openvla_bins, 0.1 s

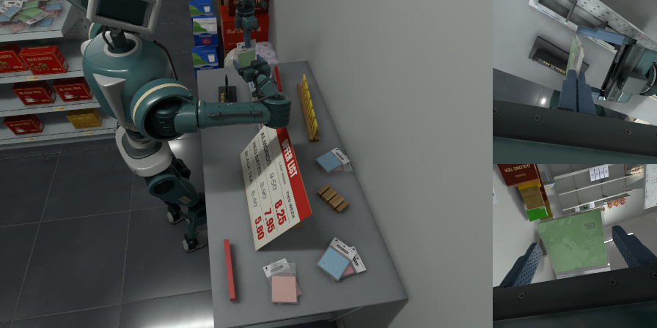R 3 -446 1233, -38 -71 59, -92 31 -22, 98. L 3 -495 1180, 3 63 77, 39 71 -59, 0. Base. Camera 993, 0 -57 -82

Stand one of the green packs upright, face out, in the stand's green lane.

130 132 124 128 128 128 228 128 128 128 128 128 128 0 128 128 128
